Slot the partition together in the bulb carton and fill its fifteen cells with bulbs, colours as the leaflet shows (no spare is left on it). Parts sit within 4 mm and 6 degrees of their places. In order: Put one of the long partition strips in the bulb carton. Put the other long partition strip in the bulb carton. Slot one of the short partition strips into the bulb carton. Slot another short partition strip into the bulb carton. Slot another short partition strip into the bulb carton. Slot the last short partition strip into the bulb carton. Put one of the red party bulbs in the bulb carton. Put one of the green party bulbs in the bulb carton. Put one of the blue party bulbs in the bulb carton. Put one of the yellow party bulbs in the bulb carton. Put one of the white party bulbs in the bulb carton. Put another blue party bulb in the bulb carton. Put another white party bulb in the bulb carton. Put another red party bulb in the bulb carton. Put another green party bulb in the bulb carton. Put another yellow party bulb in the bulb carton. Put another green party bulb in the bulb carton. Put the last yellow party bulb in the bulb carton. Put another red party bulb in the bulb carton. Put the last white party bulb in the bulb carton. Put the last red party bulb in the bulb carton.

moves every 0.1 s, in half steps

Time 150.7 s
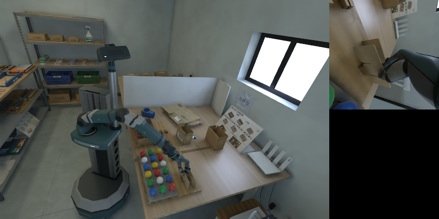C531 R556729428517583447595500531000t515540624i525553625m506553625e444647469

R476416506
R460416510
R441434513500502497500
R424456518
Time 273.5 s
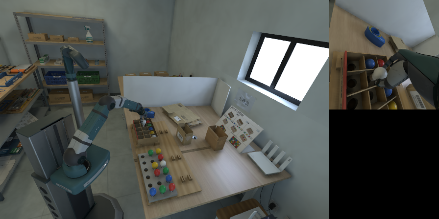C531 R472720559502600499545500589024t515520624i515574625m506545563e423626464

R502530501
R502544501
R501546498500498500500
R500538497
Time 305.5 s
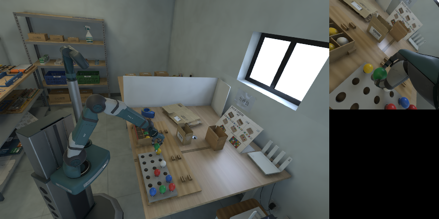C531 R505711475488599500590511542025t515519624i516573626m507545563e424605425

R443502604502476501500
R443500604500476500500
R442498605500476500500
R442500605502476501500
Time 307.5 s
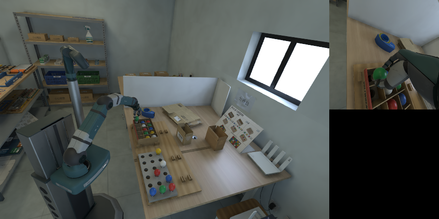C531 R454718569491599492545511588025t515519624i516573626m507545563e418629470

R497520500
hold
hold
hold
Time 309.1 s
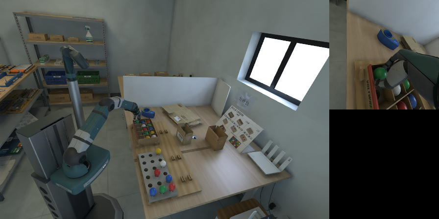C531 R454729569491599494545510589025t516519624i514572625m507545563e419633473

Rt500504500i501496500
R499500502t501500500i500499500
R499498502t501498500i500502500
Rt501497500i500504500
R500496500
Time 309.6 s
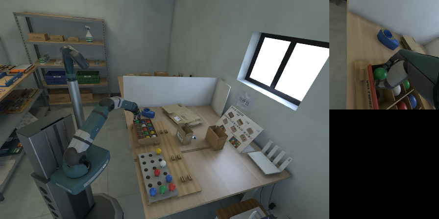C531 R454729569491599494545510589027t516517624i514573625m507545563e419633473

R500494500
R500486500t501497500i500503500
R501472496i500503500
R511466481500502500500i500501500
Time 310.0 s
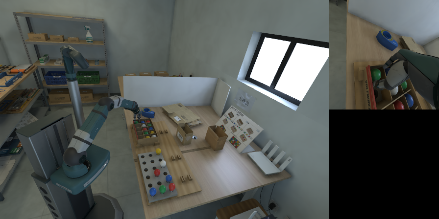C531 R455725569491599494545510589031t516515624i514577625m507545563e419632472

R528468458500506500500t499500500i500501500m500499505
R545478435497510500500m500498507
R554490418497514500500t499501500i501501500m500499508
R561498410497516500500m500500506
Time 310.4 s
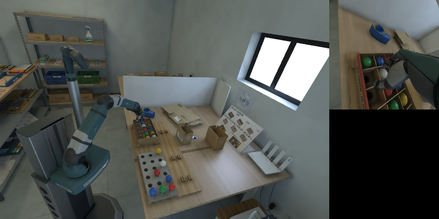C531 R464721554490599493553511584031t516515624i515578625m507543570e420624464

R564500407497516500500m500500505
R564500407496516502500
R564502407496516502500
R565502405494516500500
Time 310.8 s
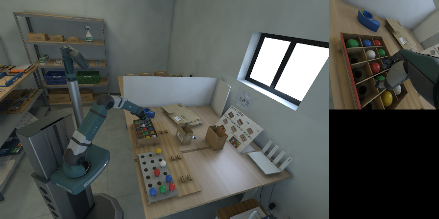C531 R477722535489599492562513577031t516515624i515578625m507543574e424618455

R565500405496516502500
R565500405497518500500
R566500407497518500500
R565502405496518502500
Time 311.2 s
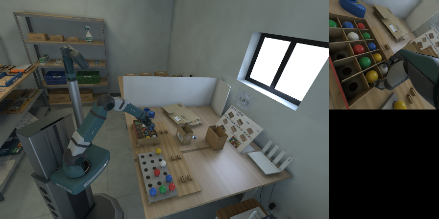C531 R490722516488599492572515568031t516515624i515578625m507543574e428615447

R565502405496518502500
R565502405497520500500
R565506405497520500500
R561514410497518500500
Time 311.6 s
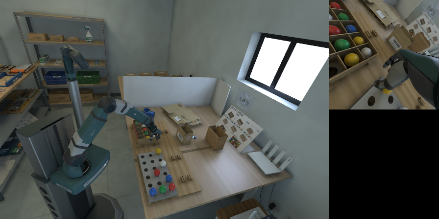C531 R503723496485599492581516557031t516515624i515578625m507543574e432613439

R556524416497518500500
R544528433499514502500
R532524453499510502500
R519516472500506500500
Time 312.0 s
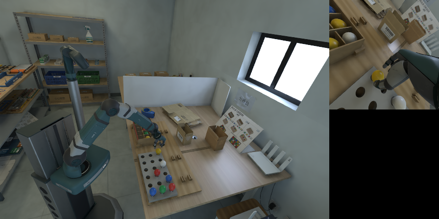C531 R511728485484598492585518549031t516515624i515578625m507543574e437615436

R509506487
hold
hold
hold
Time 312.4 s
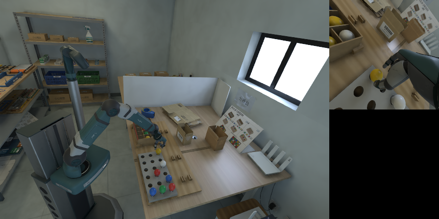C531 R511728484484598493586517548031t516515624i515578625m507543574e438616435

R500514497
R497528497t500505500i500495500
R498534499
R498530499
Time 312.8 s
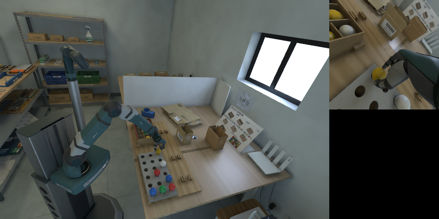C531 R511734483484598493586518548025t516519624i515574625m507543574e440617436

R500518500t500504500i500496500
Rt500501500i500499500
Rt500505499i501495499m500500499
Rt500508499i501493499m500500497
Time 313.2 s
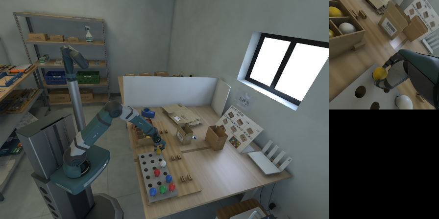C531 R511735483484598493586517548025t515519624i515573625m507543573e441618437

hold
Rt500509499m500500497
R498500499m500500497
R498486499t501508499m500500497
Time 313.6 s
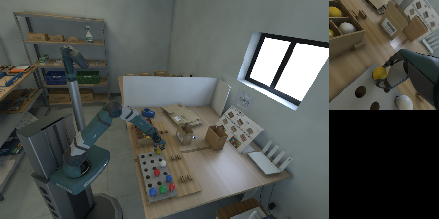C531 R511735483484598493586517548024t515520624i515574625m507543569e441618437

R500466500i501492499m500500497
R500438500
R499420502m500500497
R495418506500498500500
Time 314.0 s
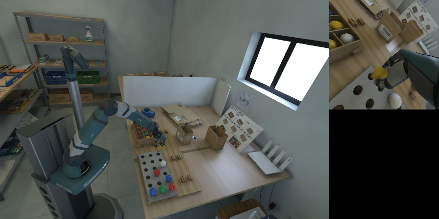C531 R511722483484599493586517548024t516519624i516574625m507543566e436613434

R487426518500494500500
R468446544500488500500i500493499m500501498
R450466568500484500500
R439484584499480502500
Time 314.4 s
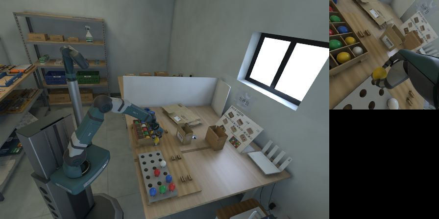C531 R503711494485599491581517556025t516520624i515574625m507544564e429609434

R433494590499478502500
R431500593500478500500
R431500593500478500500
R431500593500478500500
